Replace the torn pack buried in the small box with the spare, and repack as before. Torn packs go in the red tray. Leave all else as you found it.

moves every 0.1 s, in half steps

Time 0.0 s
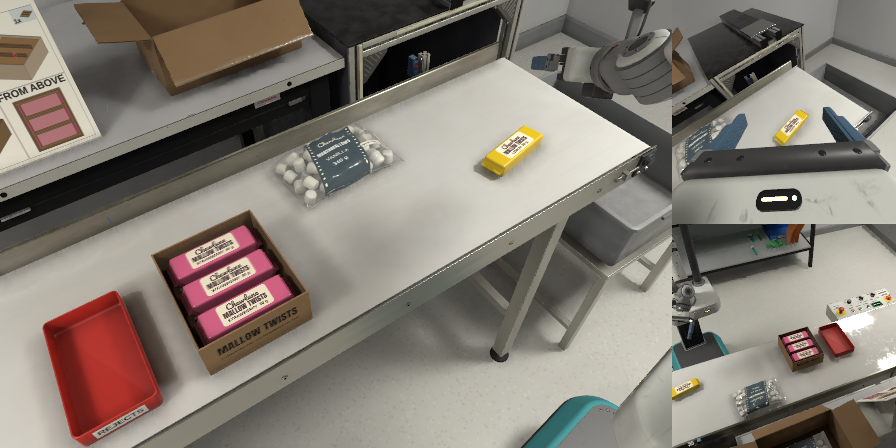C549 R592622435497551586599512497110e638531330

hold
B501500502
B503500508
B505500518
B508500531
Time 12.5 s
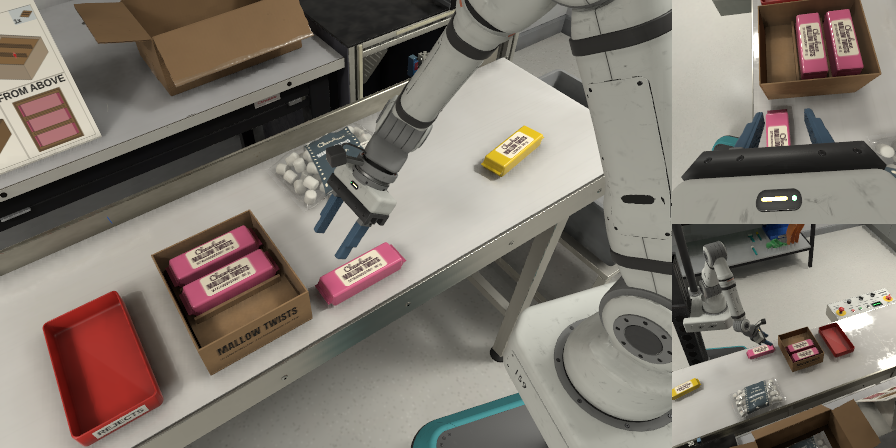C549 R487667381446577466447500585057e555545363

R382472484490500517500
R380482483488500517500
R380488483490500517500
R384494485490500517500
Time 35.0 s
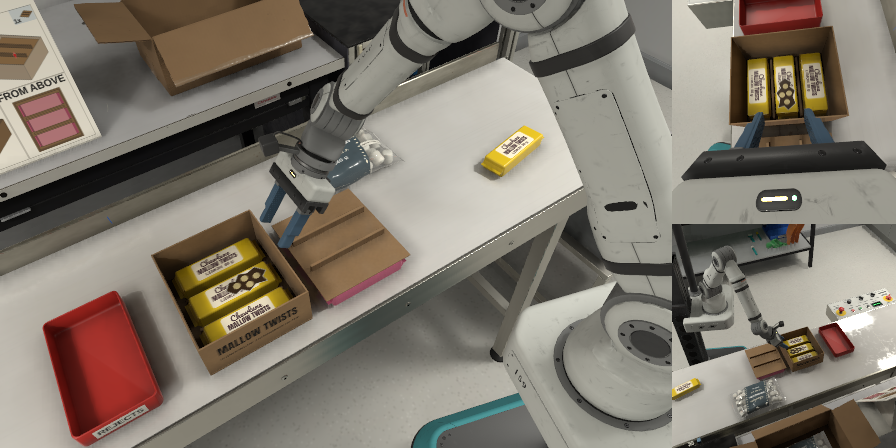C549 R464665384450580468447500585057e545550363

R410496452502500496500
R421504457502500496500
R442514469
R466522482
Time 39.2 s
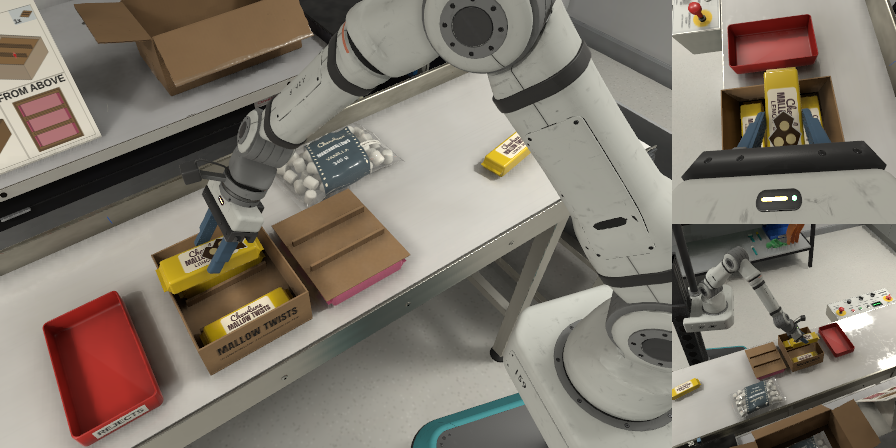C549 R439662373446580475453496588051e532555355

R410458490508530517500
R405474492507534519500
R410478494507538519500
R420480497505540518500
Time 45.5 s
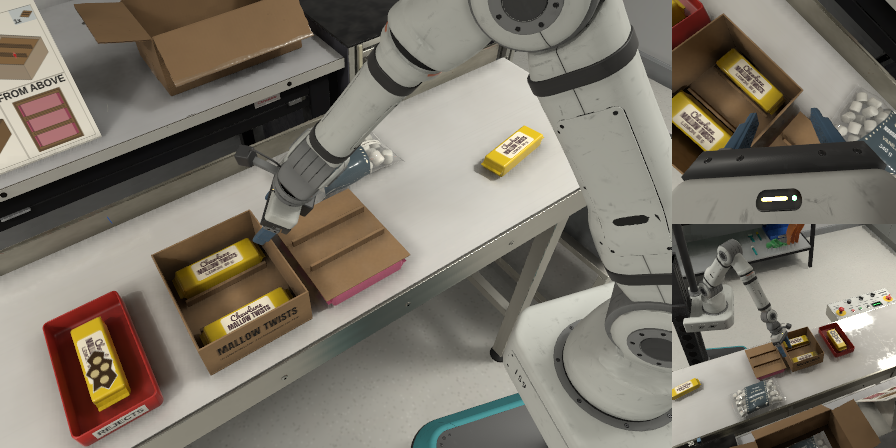C549 R464669398451584526517480597075e541548352

R602506555491476500500
R600504556491478500500
R600502556490480502500
R599500558492480503500
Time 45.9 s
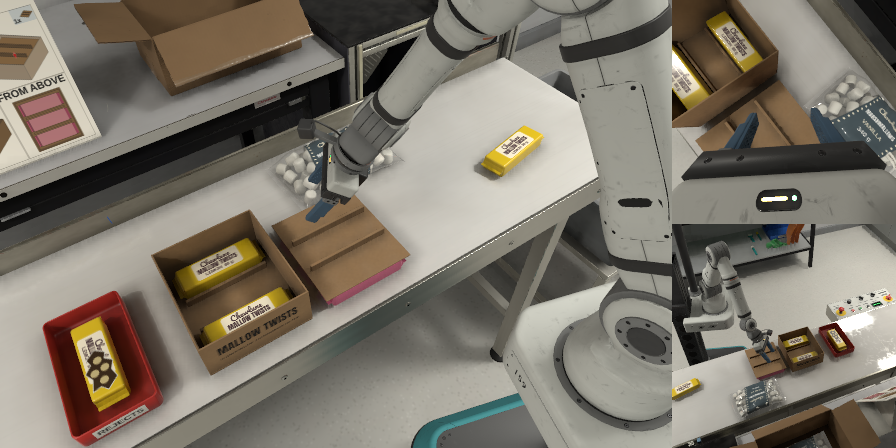C549 R484669410447584512502486599075e552546361

R601498559491480505500
R598496560491480505500
R598494560493480506500
R598494560495480506500
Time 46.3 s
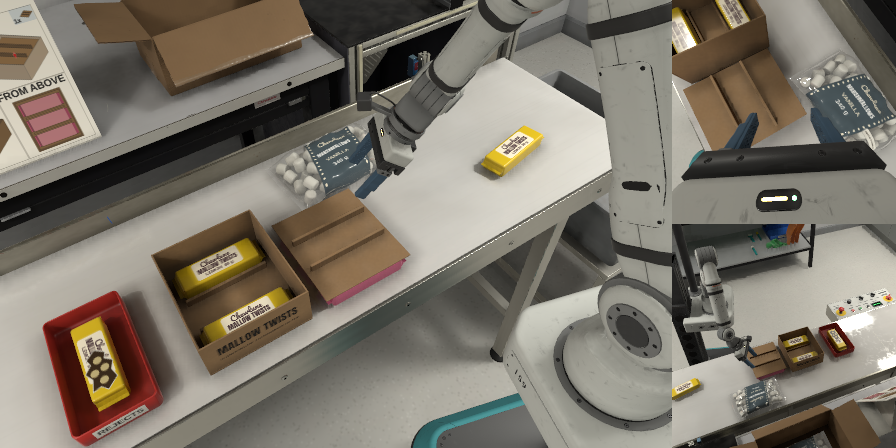C549 R505668423443582500487491599075e563546371

R598492560495480506500
R600492561496478505500
R601492559496478505500
R601494557497478503500
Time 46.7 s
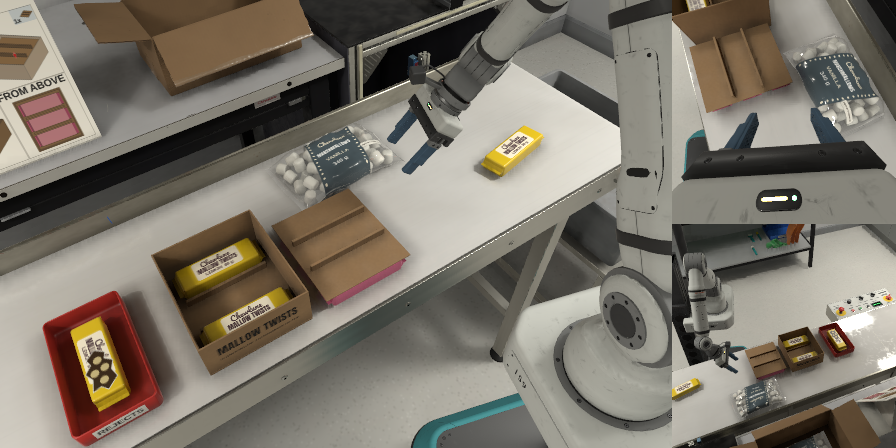C549 R526667435441580488473494596075e574550381

R602496555497478503500
R602498555498476504500
R603498554499476502500
R606500553498476499500
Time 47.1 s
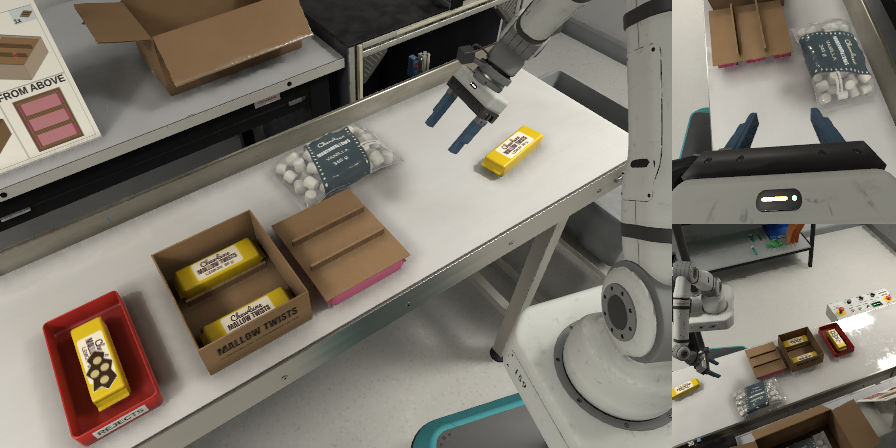C549 R547666446442578477457494590075e584556390

R607500551499478497500
R607504551499478497500
R607506551499478497500
R608510552498478495500
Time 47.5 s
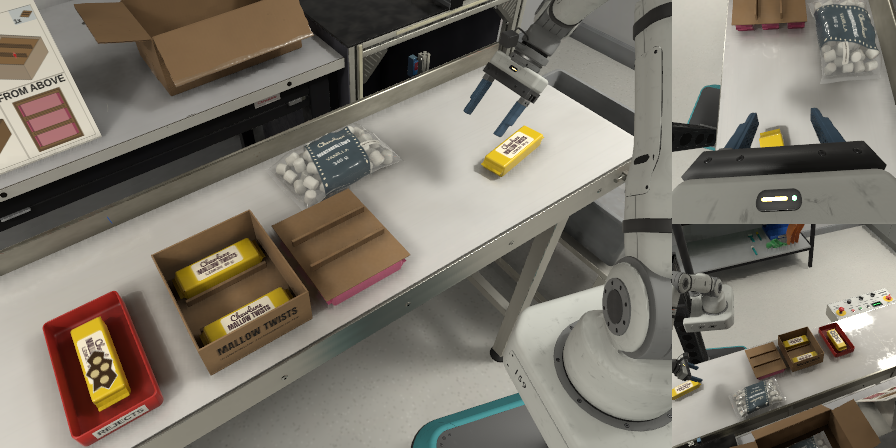C549 R570667456448579468443496582075e594565399

R607516551499480493500
R601526548499482493500
R590536543501484494500
R565542532501488494500
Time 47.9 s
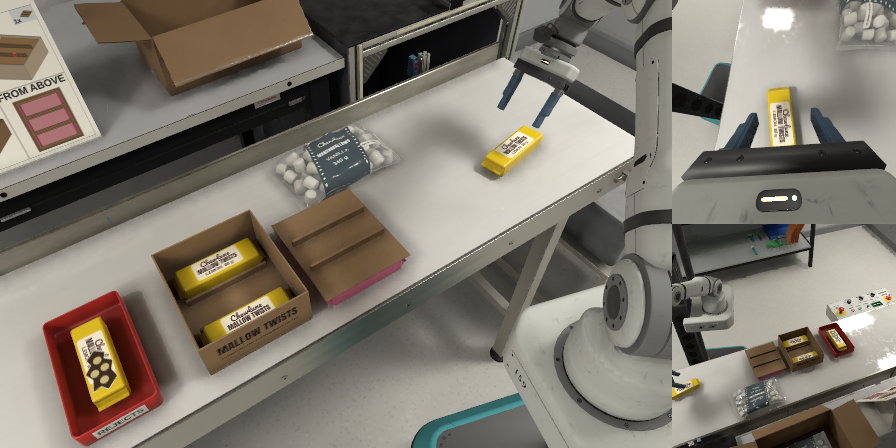C549 R590673466456581461433499574075e603577408

R536540518
R510526507501498498500
hold
hold
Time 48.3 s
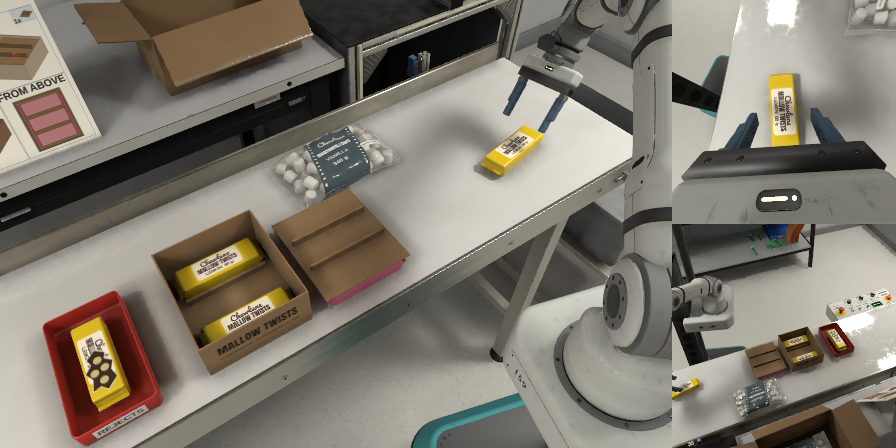C549 R593677467458582461432500573075e605583411

hold
hold
R492516490
R484534482
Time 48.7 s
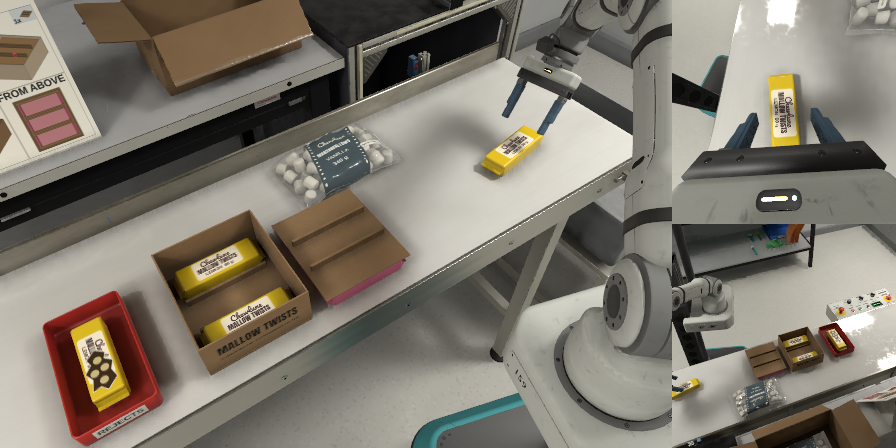C549 R593678467458582461432500573075e604583411

R481548478
R484552482
R490546489
R495536496
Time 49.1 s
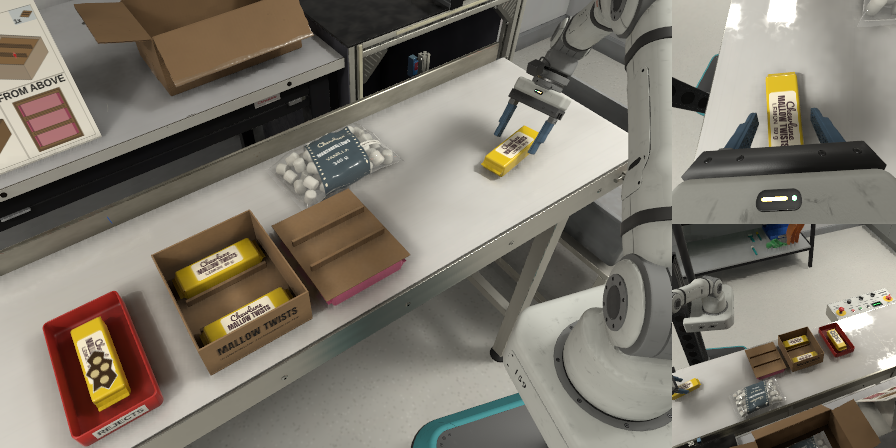C549 R589689463458582461432500573075e603585412

R500522500
R500510500
hold
hold
R500500500500500500472
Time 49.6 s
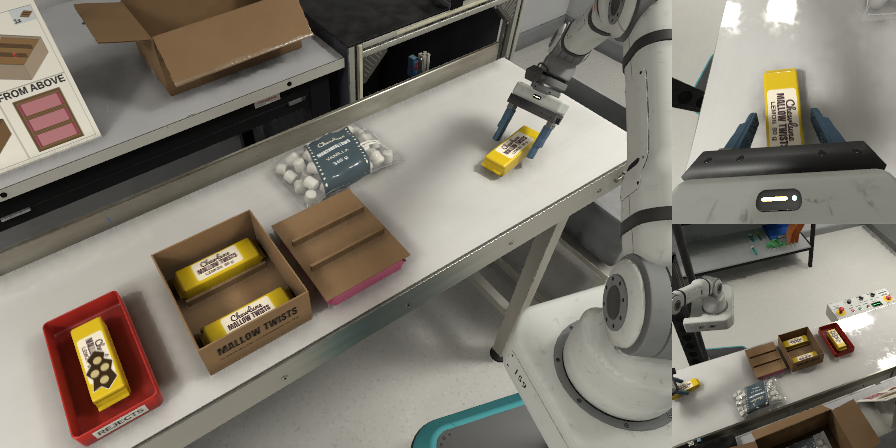C549 R589691463458582461432500573075e603587413

hold
hold
hold
hold
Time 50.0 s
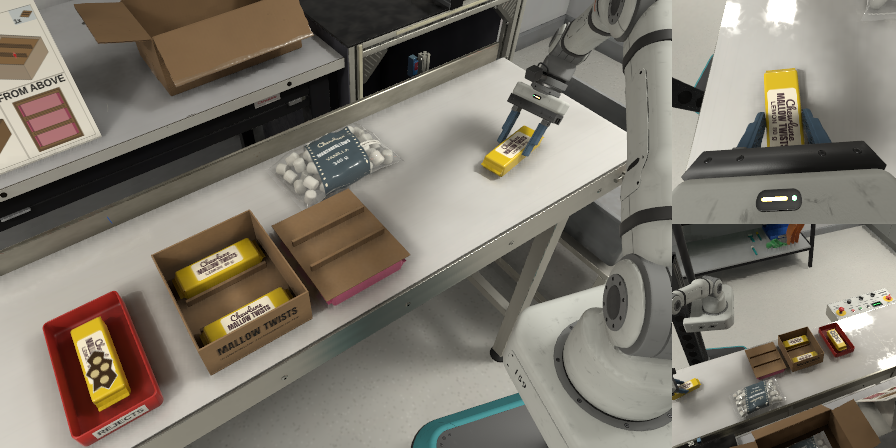C549 R589691463458582461432500573052e603587413

hold
hold
hold
R500476500
R498448499
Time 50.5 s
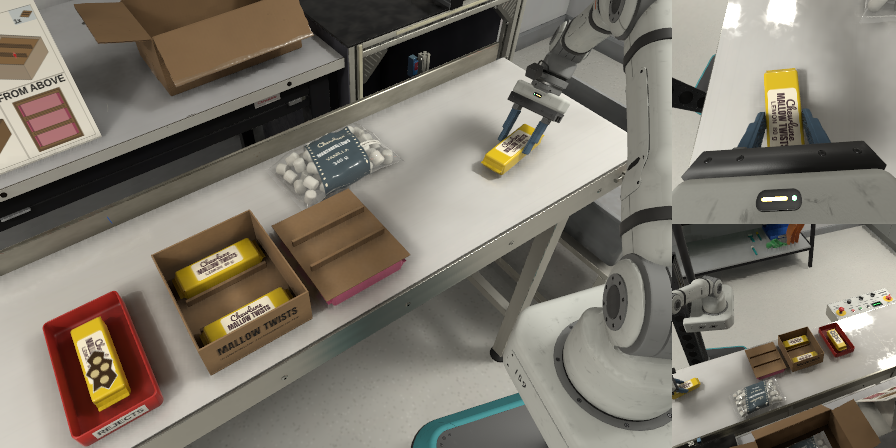C549 R589688463458582461432500573051e603586413

R493416497
R483400490
R461404475500502500500
R437420460
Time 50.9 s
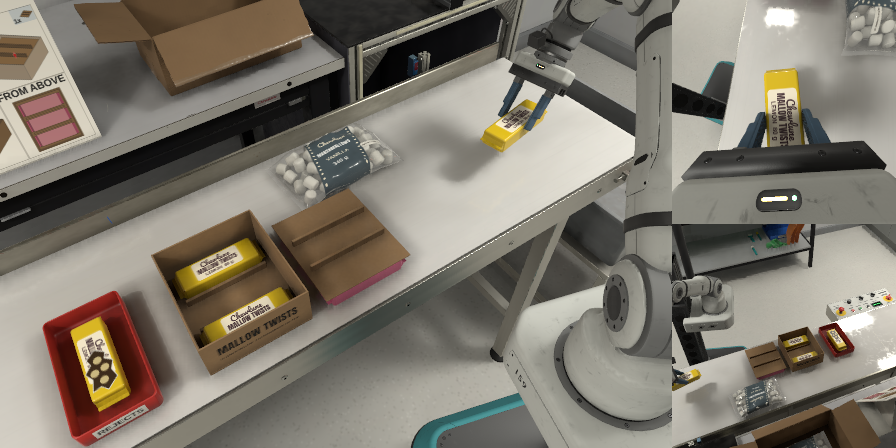C549 R584670460457582462433500574051e600573406

R417444447498502499500
R408464442498502499500
R402482440500504500500
R400490439500504500500
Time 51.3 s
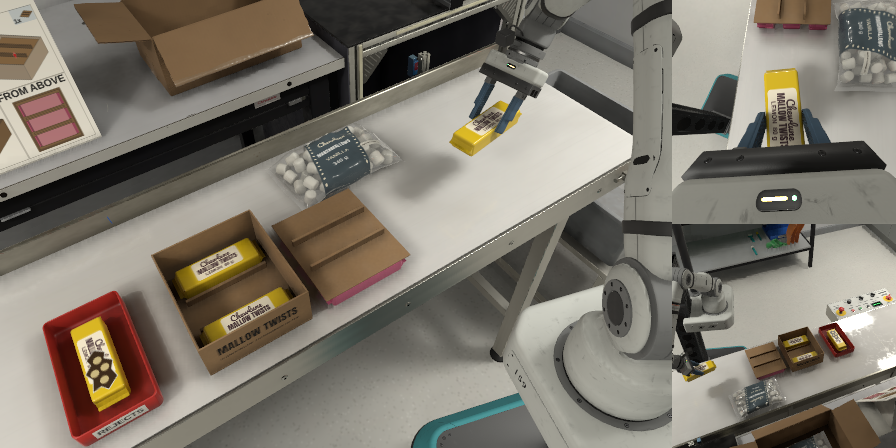C549 R565663448457582463434500575051e591561396

R401496437499504502500
R401498437499504502500
R402498440500504500500
R400496439500504500500
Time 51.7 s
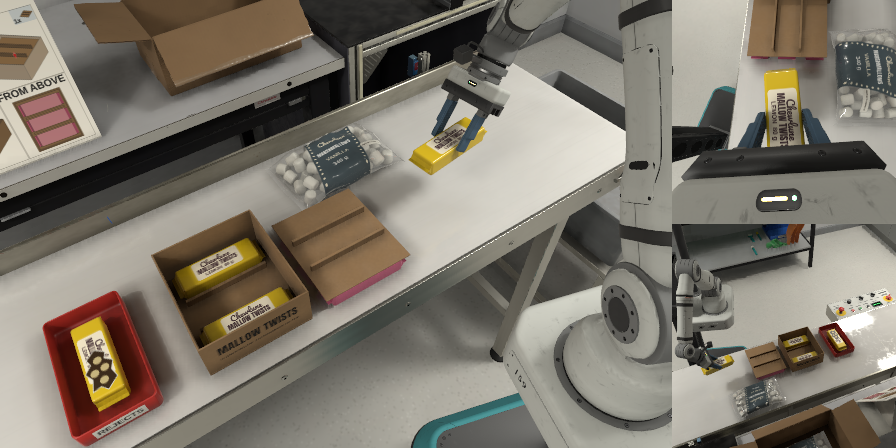C549 R547663437456582463436500577051e582554388

R400498439500504500500
R401498437499504502500
R401498437499504502500
R400498439500504500500
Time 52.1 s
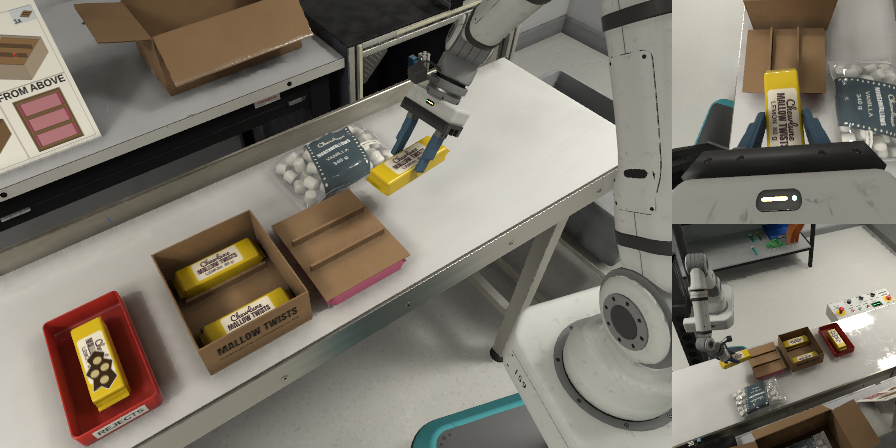C549 R523663422455582465438500579051e572550381

R402498440500504500500
R402498440
R402498440499504502500
R400498439500504500500
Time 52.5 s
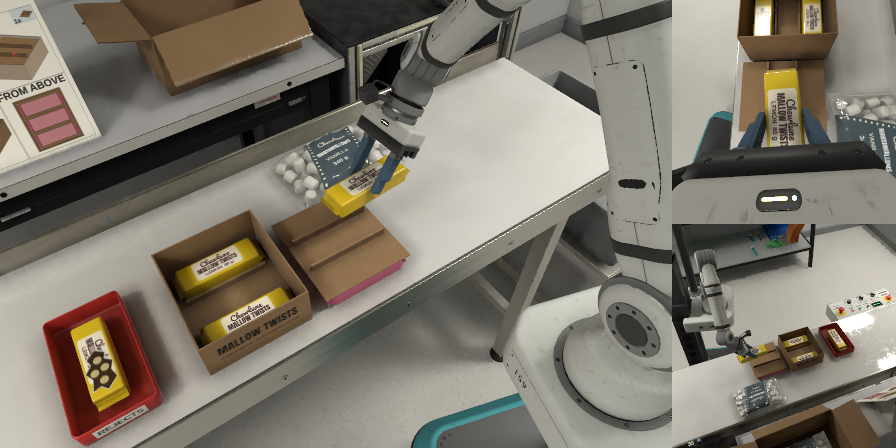C549 R506663411454582466440500580051e563548374

R400496439500504500500
R400496439500504500500
R400498439501504503500
R400498439501504503500
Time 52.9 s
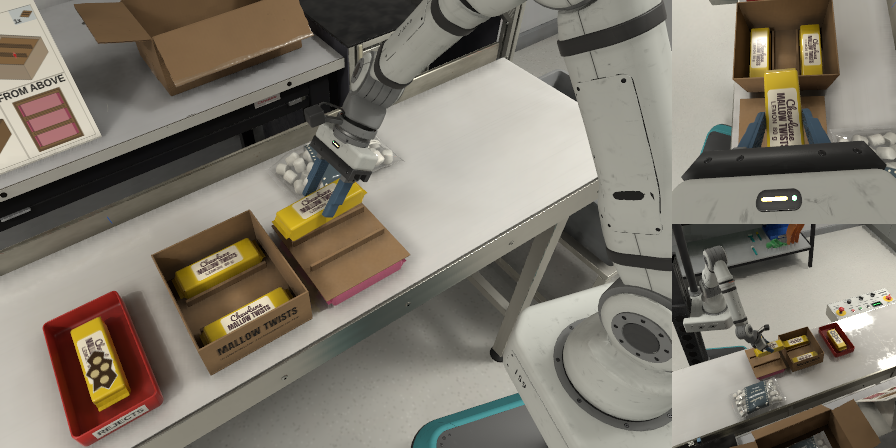C549 R483662397453582467443500582051e554548367

R399498441499504502500
R399498441500504500500
R399498441500504500500
R400498439500504500500
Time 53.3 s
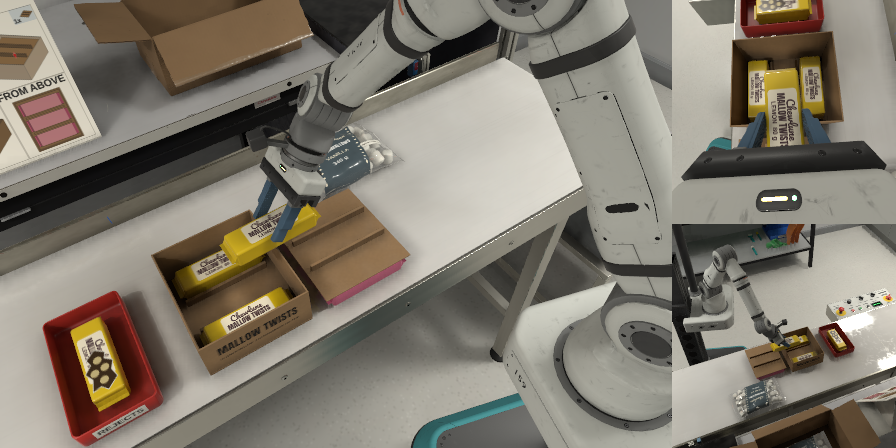C549 R462662384453582468445500583051e544550362

R405502443499504502500
R412506447499504502500
R434514461
R458520476
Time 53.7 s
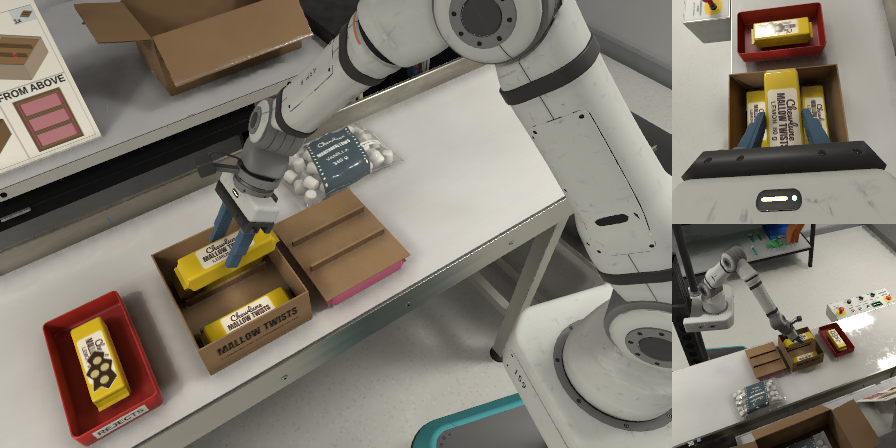C549 R446664374452582469447501585051e535554357

R480516491
hold
hold
hold
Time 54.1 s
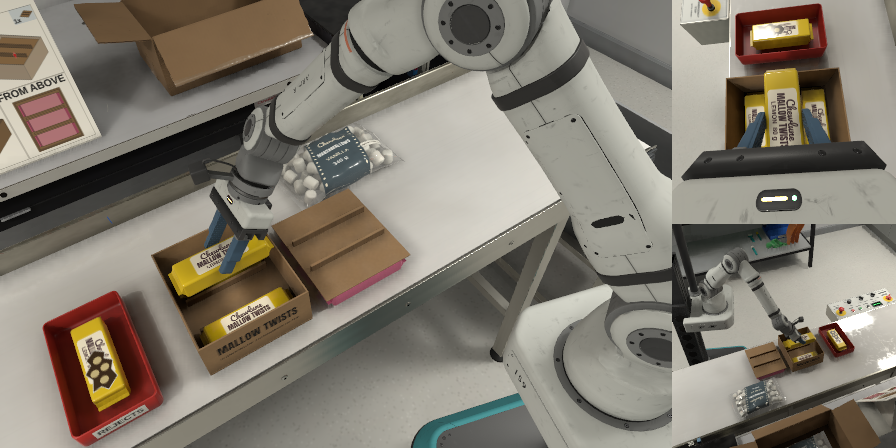C549 R444666373451582469447500585051e533555357

hold
hold
R502520501
R502542501
R500564500
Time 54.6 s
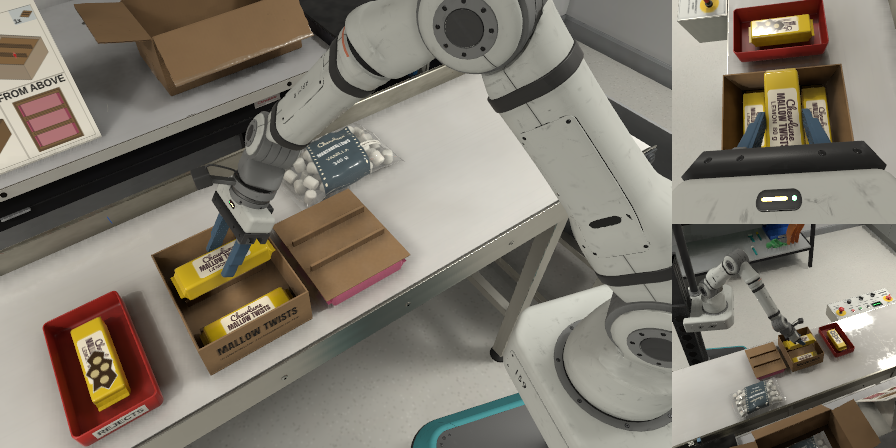C549 R445670374451582469447500585051e531557358

R501572498
R501572498
R502566501
R502552501
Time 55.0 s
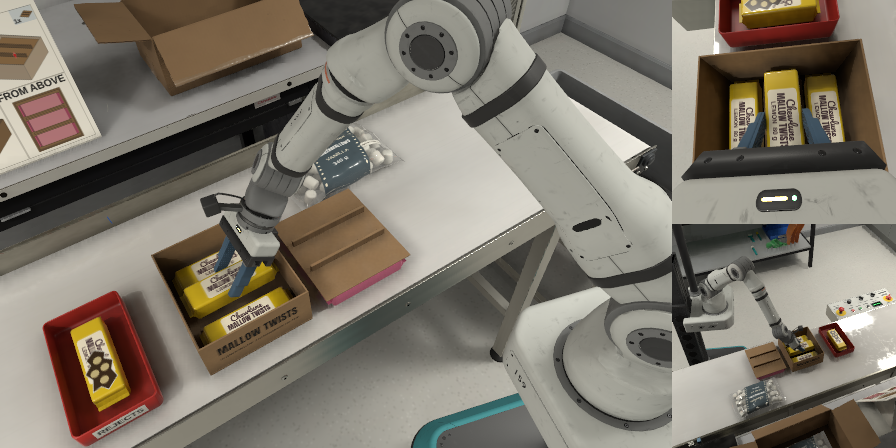C549 R444683373452582469447501585051e525565362

R502538501
R500522500
R500510500500500500514
R500502500500500500506
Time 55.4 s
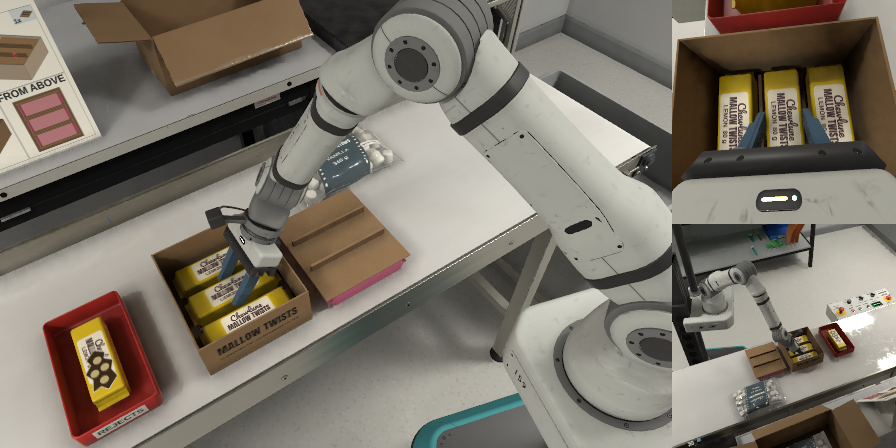C549 R444690373451582469447500585051e522568363

hold
hold
hold
hold
R500474500
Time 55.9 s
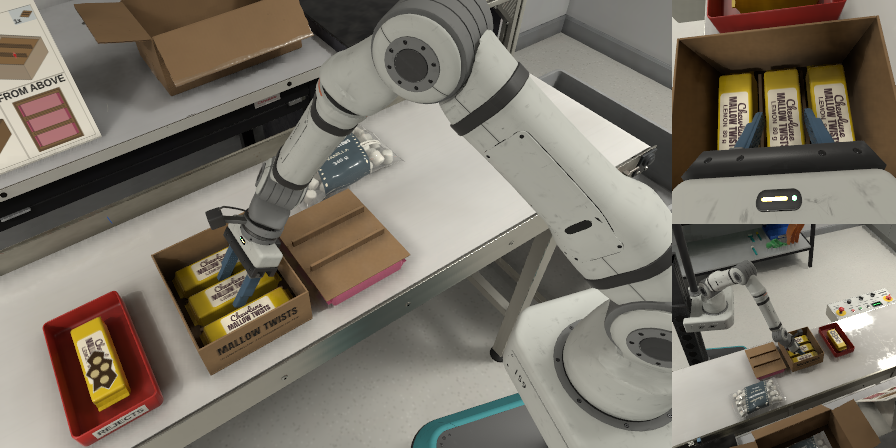C549 R445690373451582469447500585057e522568363

R500446500
R500416500
R505404502
R531412519499500502500
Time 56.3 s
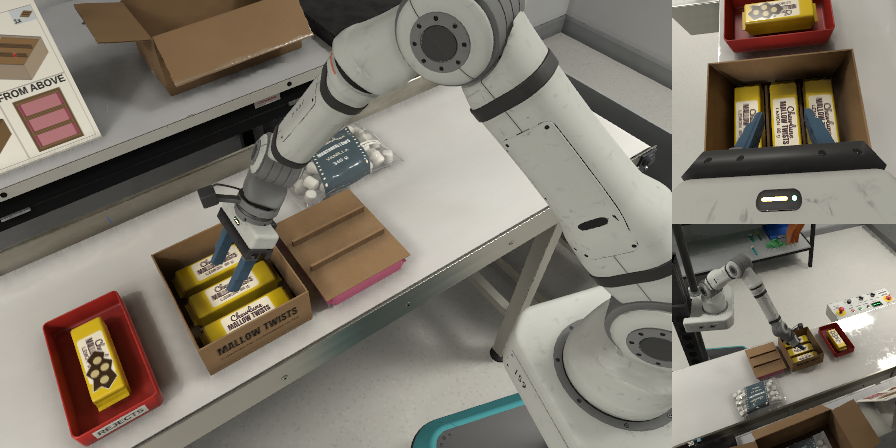C549 R445675374451582469447500585057e529560360

R565434536499500502531
R588466549498500504500
R597488553497500503500
R600500555496500505500
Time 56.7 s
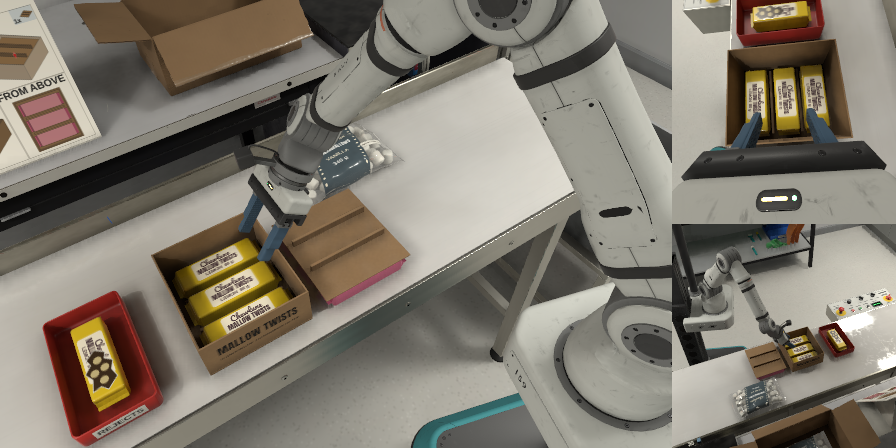C549 R461666382449580468447500585068e541552362

R601502557
R602502555498500504500
R599504554498500504500
R596508555498500504500
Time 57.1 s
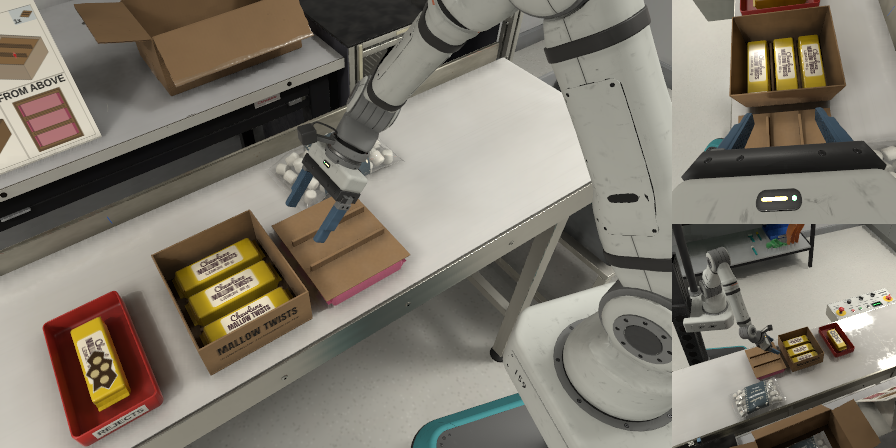C549 R482667394447578467447500585088e552549368

R588516549497500503500
R566524534
R537528521
R514520508
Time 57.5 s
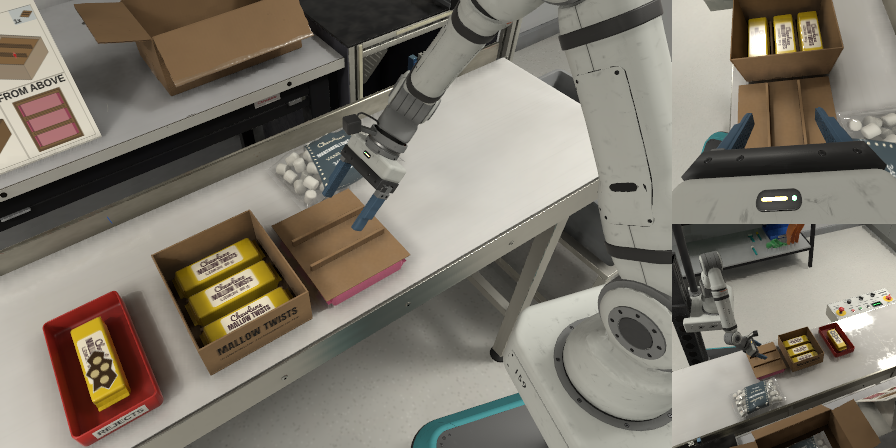C549 R496671402445577466447500585088e557551375

hold
hold
R500500500
hold
hold
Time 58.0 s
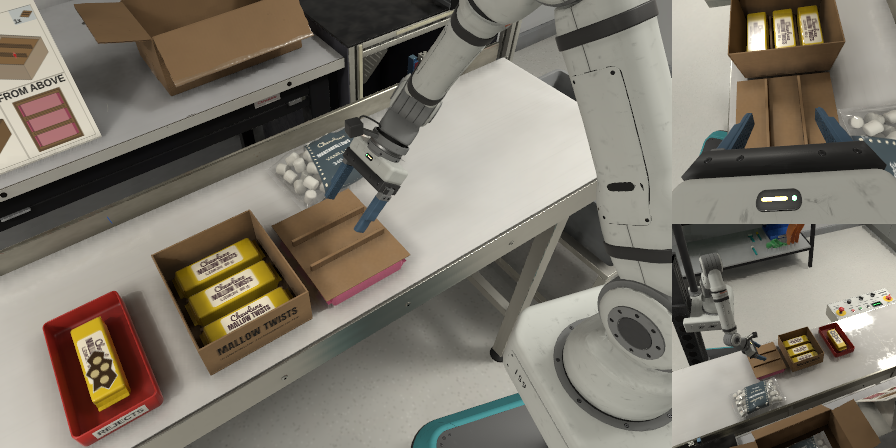C549 R496672402446577466447500585088e557552376

hold
R490516493
R481534489500498500500
R477548487
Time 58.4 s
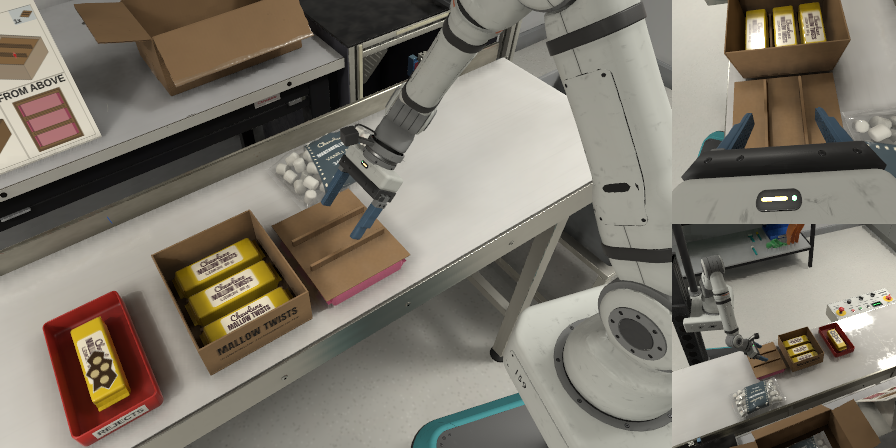C549 R494677401446577466447500584088e555554377

R482550492
R492544494
R496534498
R500522500
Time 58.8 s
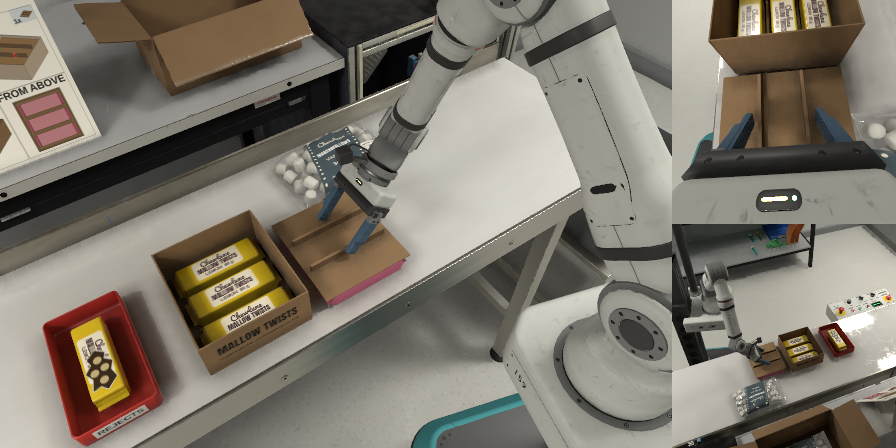C549 R492685400446577466447500585088e550559382

R500510500
hold
R500500500
R500500500500500500481
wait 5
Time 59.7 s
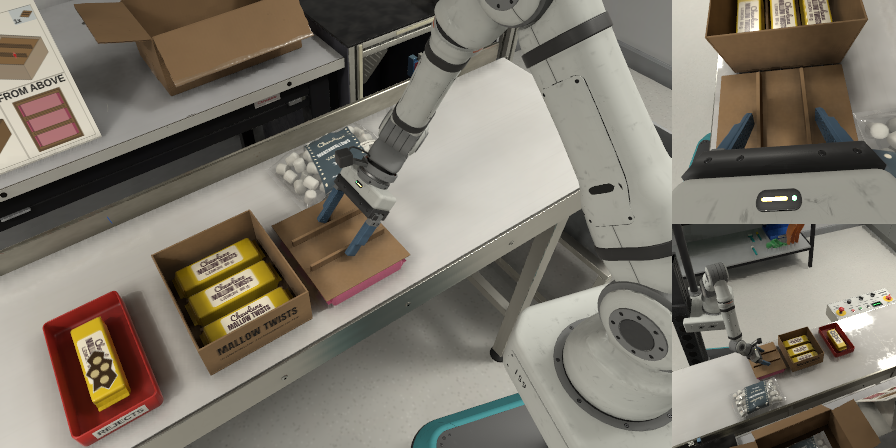C549 R492686400446577466447500585088e549560382

hold
hold
hold
hold
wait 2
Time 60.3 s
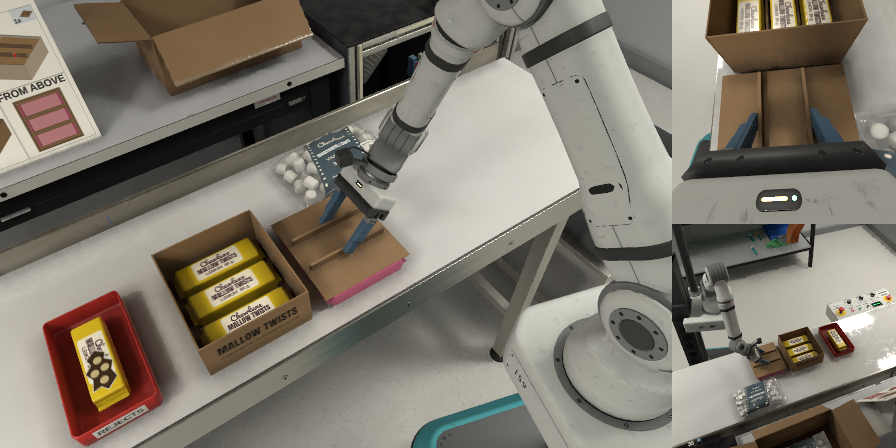C549 R492686400446577466447500585073e549560382

R500478500
R500454500
R494432495
R483426490
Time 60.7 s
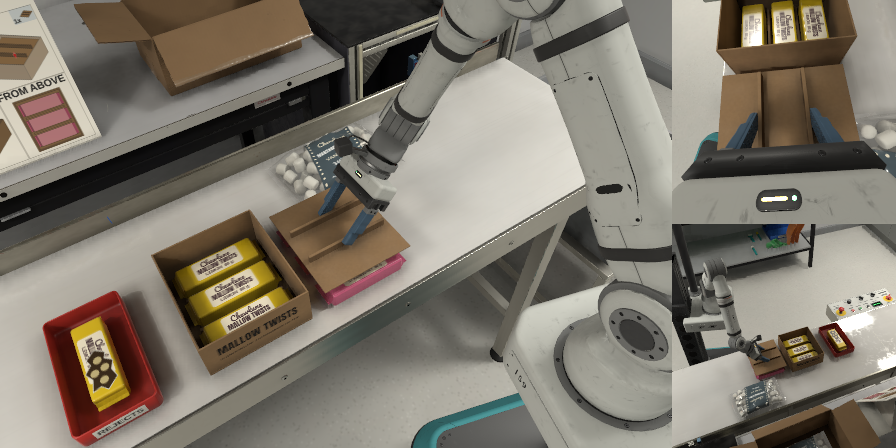C549 R491678399446577466447500585073e552555378

R463428481
R445438471
R428454461
R418470454
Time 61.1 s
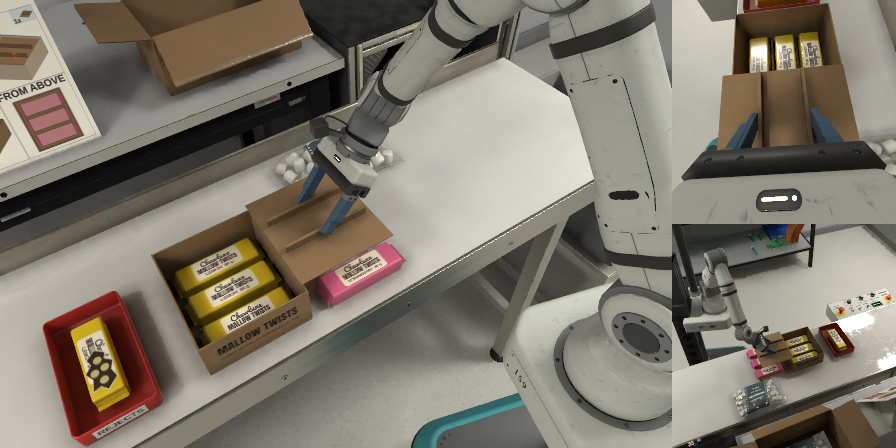C549 R481665394446577466447500585073e552549368

R410484450
R408492447
R405498448
R405500448
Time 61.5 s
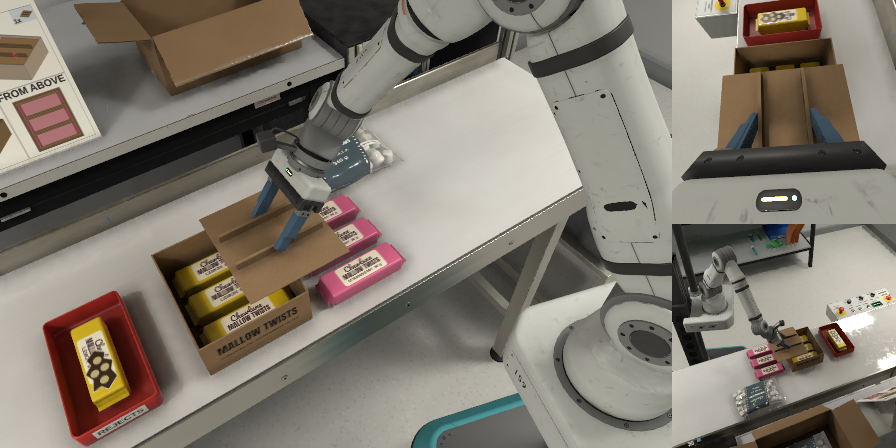C549 R462663383446577465446501584073e543551362

R410508450
R421516455
R446526469
R470528484
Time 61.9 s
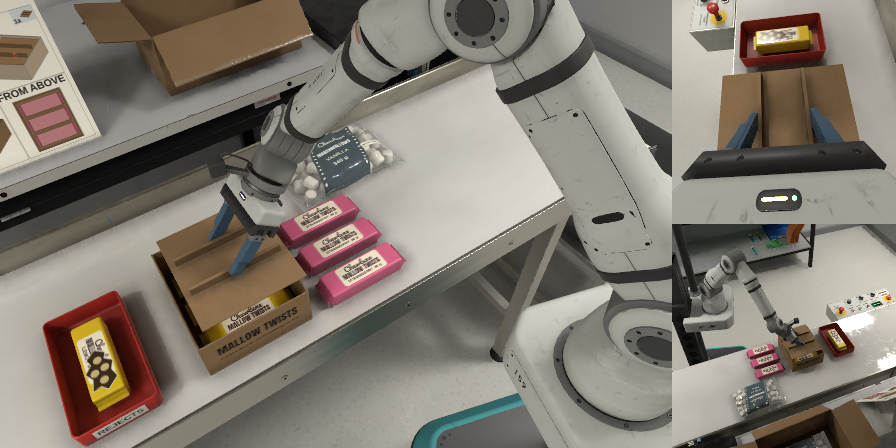C549 R446666374446577465446501584073e534556359

R489520495
hold
hold
hold
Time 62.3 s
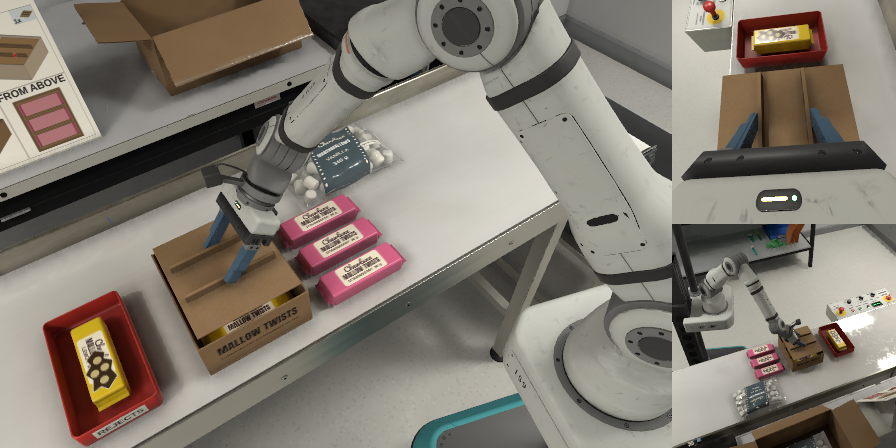C549 R445669373446577465447500585073e532557360

R500500500
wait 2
R500520500
R501542498
R501558498
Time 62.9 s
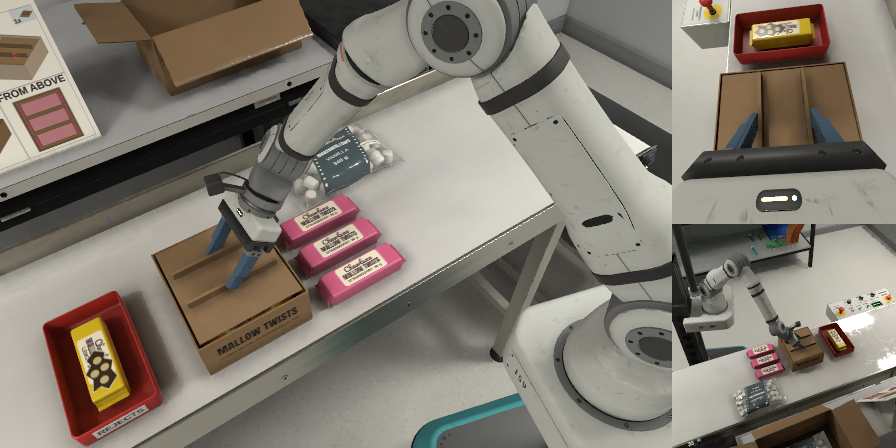C549 R444674373446577465446500584073e530559361

R501558498
R500550500
R500538500
R500522500
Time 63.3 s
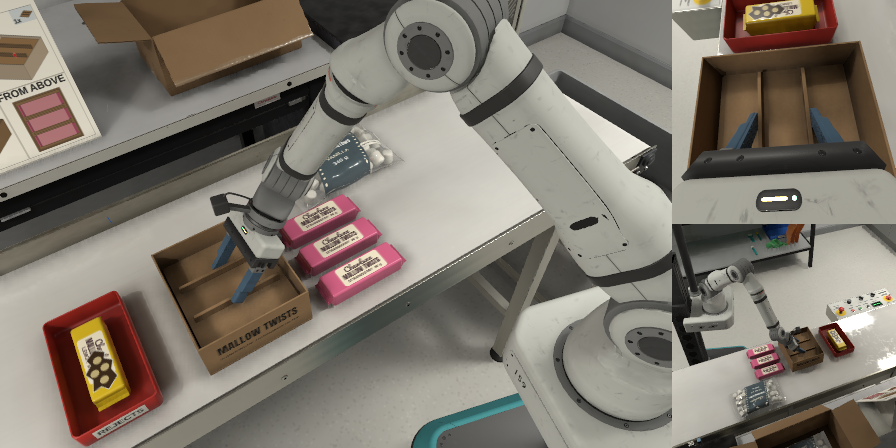C549 R444684373446577465446500584073e525565363

R502510501500502500514
R500504500500502500509
hold
R500500500
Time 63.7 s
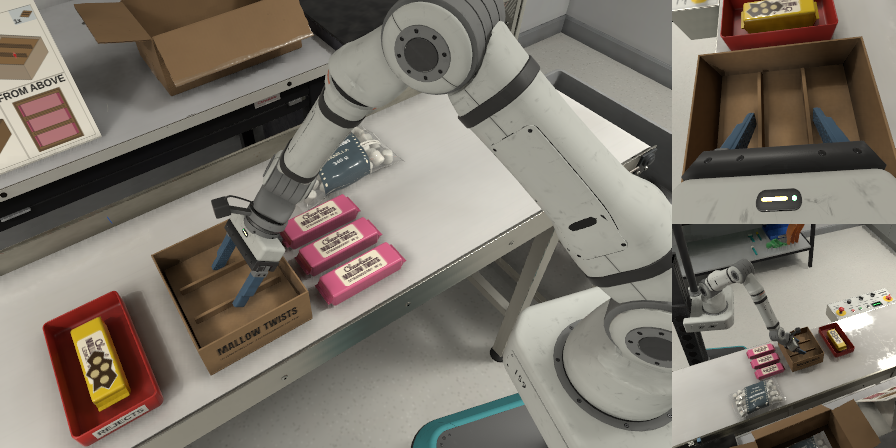C549 R444685373446577466447500585082e525566364

hold
hold
R500476500
R502448501
R507420508
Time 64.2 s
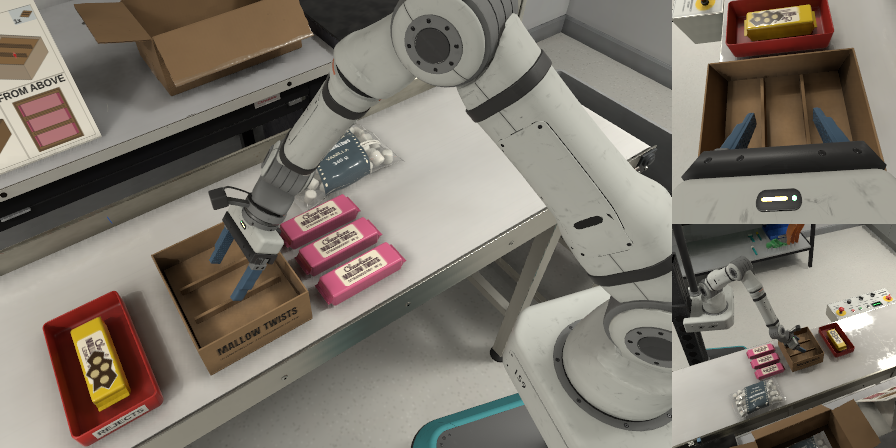C549 R444680373446577466447500585082e527563362

R518414519
R539434544501500498500
R562464568503498497484
R575488582504498495500
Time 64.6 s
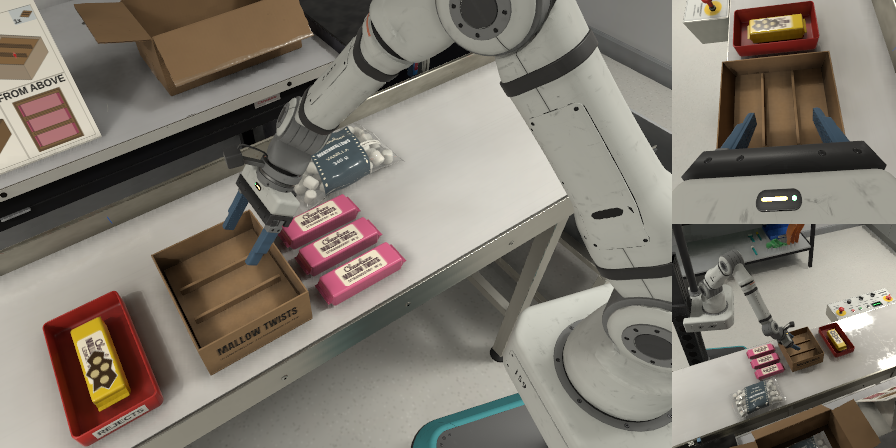C549 R454667384447578467447499585077e537555363

R578498584
R578504584502500496500
R578506584502500495500
R578510584502500495500
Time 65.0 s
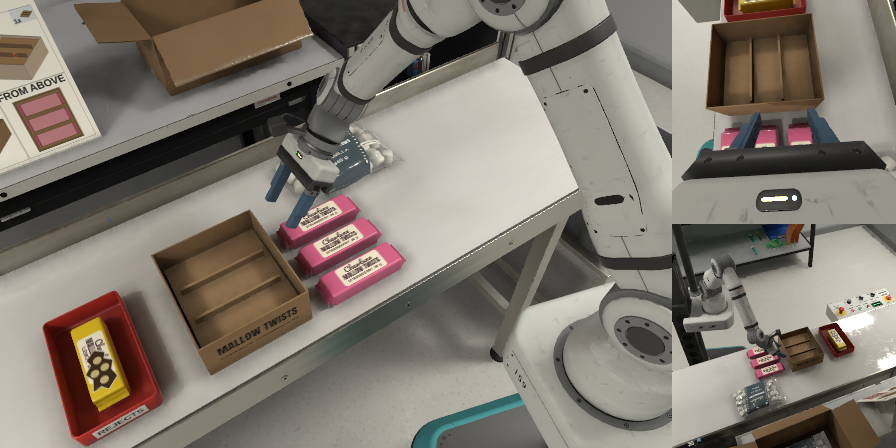C549 R470667401449580468447500585066e544555371

R576514583502500495500
R572526579
R563534570502500496500
R545540547
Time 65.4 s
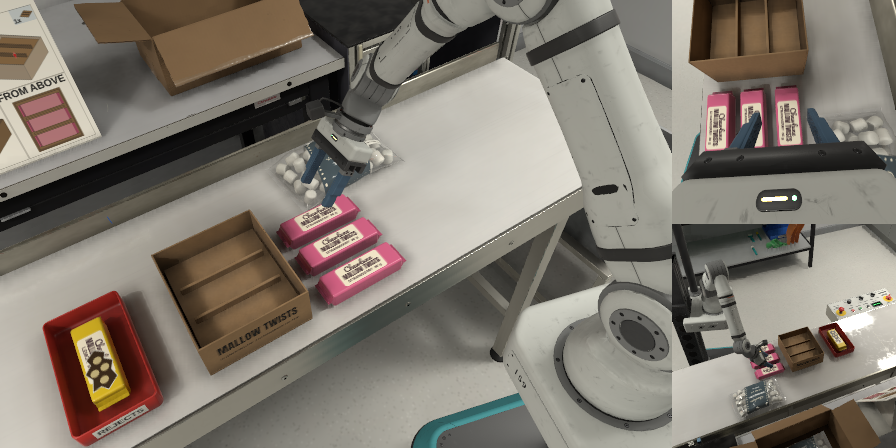C549 R484673416451581469447500585066e550558380

R523538526
R507526508503500499500
R501510503
hold
